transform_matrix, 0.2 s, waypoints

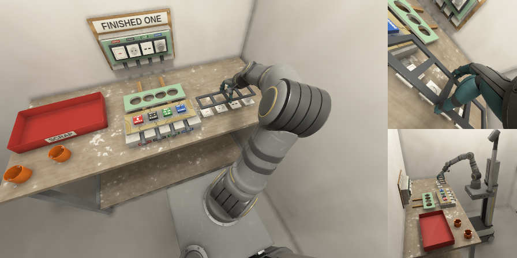R 480 -207 127, 0 1 -100, 100 0 0, 76, tips 13 -5 104, 20 83 105, 5 83 106. Base. Camera 7 134 642, 54 -19 -82, -34 -94 0
matrix: 0.003 1.000 0.000 0.480 1.000 -0.003 0.007 -0.207 0.007 0.000 -1.000 0.127; gripper: 0.076; thumb: 0.013 -0.005 0.104; index: 0.020 0.083 0.105; middle: 0.005 0.083 0.106
base: 0.000 0.000 0.000

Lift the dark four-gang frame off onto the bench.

matrix: 0.007 1.000 0.003 0.443 1.000 -0.007 0.000 -0.263 0.000 0.003 -1.000 0.122; gripper: 0.061; thumb: 0.014 0.013 0.106; index: 0.019 0.074 0.106; middle: 0.006 0.076 0.105
